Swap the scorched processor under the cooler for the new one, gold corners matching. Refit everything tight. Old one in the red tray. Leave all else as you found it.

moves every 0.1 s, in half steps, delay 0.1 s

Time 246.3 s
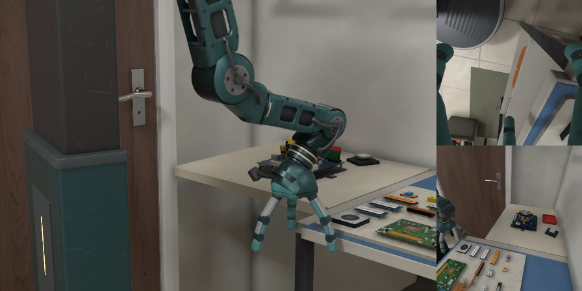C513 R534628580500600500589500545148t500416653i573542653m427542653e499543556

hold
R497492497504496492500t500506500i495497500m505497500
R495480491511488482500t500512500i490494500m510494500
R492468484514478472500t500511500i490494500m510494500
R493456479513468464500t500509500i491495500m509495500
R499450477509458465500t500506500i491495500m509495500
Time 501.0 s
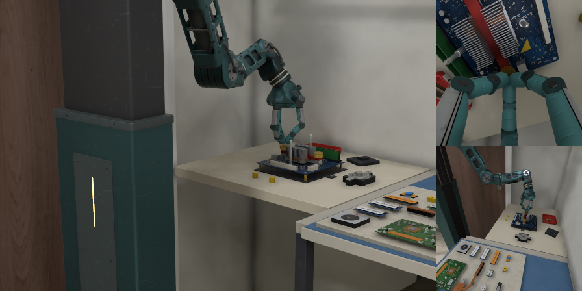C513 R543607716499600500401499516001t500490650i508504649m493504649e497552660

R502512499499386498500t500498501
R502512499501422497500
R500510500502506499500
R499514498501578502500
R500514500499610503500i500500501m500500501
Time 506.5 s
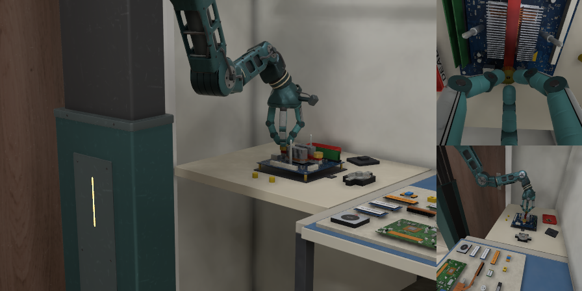C513 R543608716499600499410499457014t500484653i513507653m487508652e495555653

R502512499502534499500
R500514500501592502500t500501500
R500514500498614501500i501500500
R499514503498620501500
R500512500498620501500
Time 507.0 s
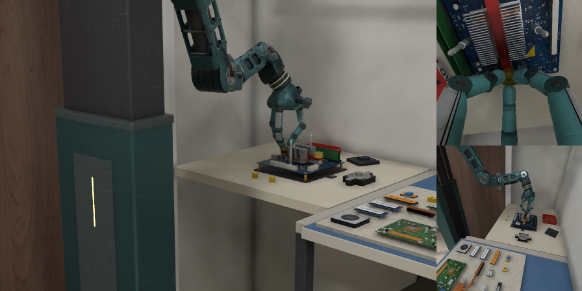C513 R543609716500600501400500505014t500485652i513508652m487508652e496554656

R500510500498620501500
R500508500498622501500
R500502500498578501500i500500501m500500501
R499496498496484501500
R499492498497412499500
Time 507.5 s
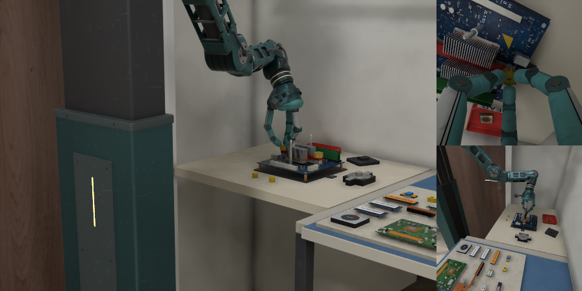C513 R544608716500600502437499578015t500485653i514508653m486508653e503543671

R499494496499386498500
R499496496499382498500
R499498498499382498500
R502502499499384498500
R502510499500386500500
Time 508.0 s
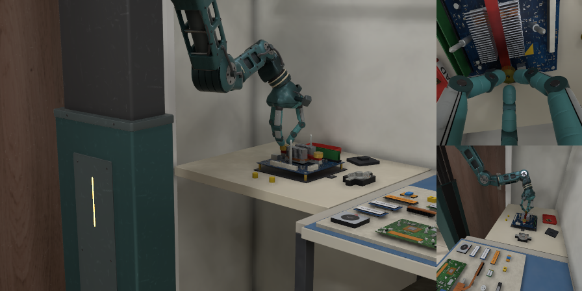C513 R543607716499600500401499483014t500485653i514508653m486508653e496554656

R502514499499422498500
R502512499501506497500t500499500
R499514498500578500500m500500499
R500514500499610503500
R500514500499618503500
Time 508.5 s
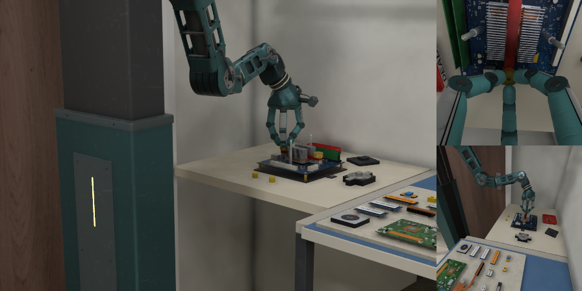C513 R543608716500600501403500476014t500485652i513508652m486508653e495555652

R500512500498622501500
R500512500498622501500t500498501
R500510500498622501500m501499500
R499506498498600501500
R499498498496512499500
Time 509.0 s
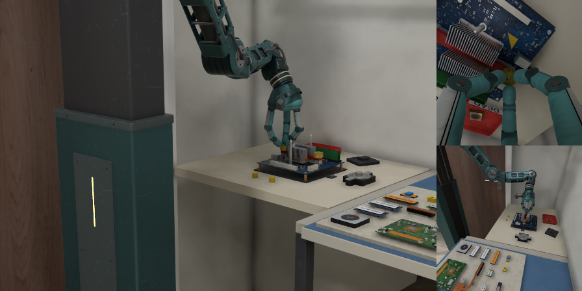C513 R543609716500600502428498569014t500485652i514508652m486508652e501545669

R499492498496428499500t500498502
R499492496497390499500
R501496496499382498500
R499498498499382498500t500501499m499500500
R501500497499384498500
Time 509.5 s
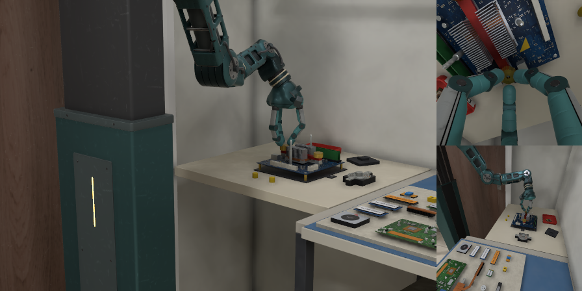C513 R543607716499600500401499512015t500483654i514508653m487507652e497551661

R502508499500386500500t500501499
R502514499502402499500
R502512499502480499500
R499514498500562500500
R500514500498604501500
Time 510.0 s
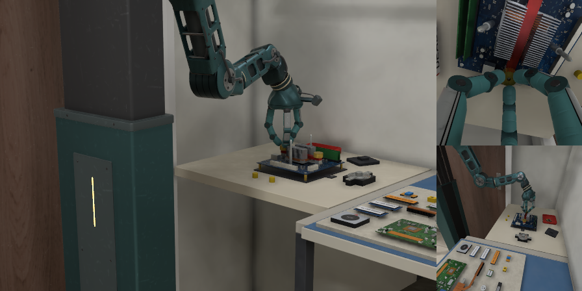C513 R543608716500600501412500453014t500485652i513508652m486508652e495556650

R500514500498616501500
R500512500498620501500
R500512500498622501500
R500510500498622501500
R500506500497614499500m501500501
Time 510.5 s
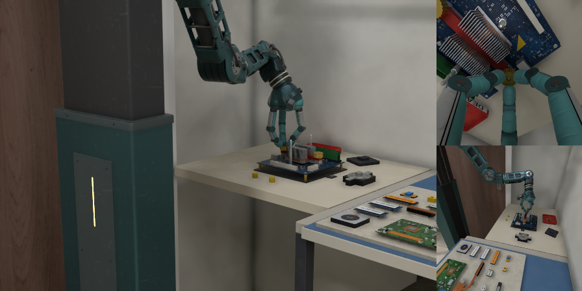C513 R543609716499600502416498555014t500485652i513508652m486508652e499549664

R500500500496542499500
R500494500497450499500
R499492498497398499500
R499494496499382498500
R501496496499382498500
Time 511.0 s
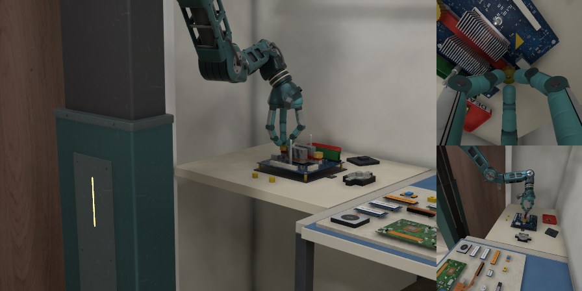C513 R543608716499600500408499540014t500484652i514508653m487508653e499548665

R501500497499382498500
R502506499499384498500
R502512499499390498500
R502512499502454499500
R501512497502542499500m500500499
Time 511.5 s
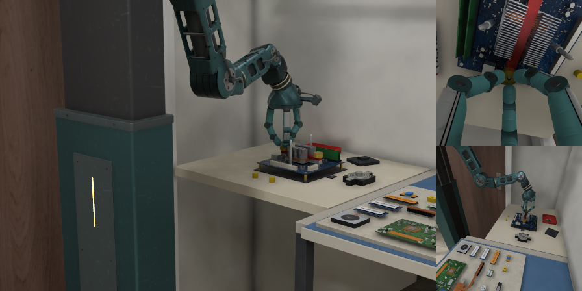C513 R543608716500600500418500443014t500485652i514508653m487508653e495556650

R499514498498596501500
R500514500498614501500
R500512500498620501500
R500512500498622501500
R500510500498622501500i499500500
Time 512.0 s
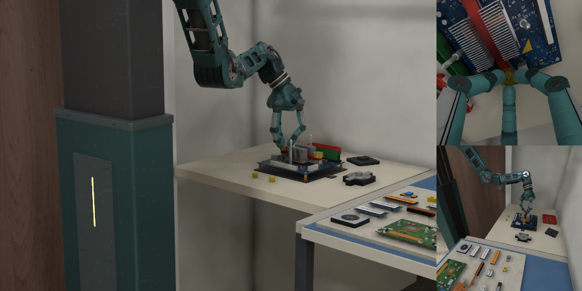C513 R543609716500600501404499529014t500484652i514508653m487508652e497552660

R500506500498620501500
R499502498496568501500m500500501
R499494498496474499500t500501501
R499490498497408499500
R499492496499386498500i499499499
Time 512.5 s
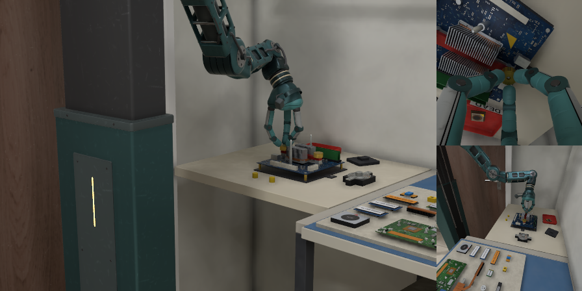C513 R543608716499600501423499564014t500485653i513508653m486508653e502545669

R501496496499382498500
R501500497499382498500t500500499
R502500499499410498500i501500500
R503500501499458498500
hold
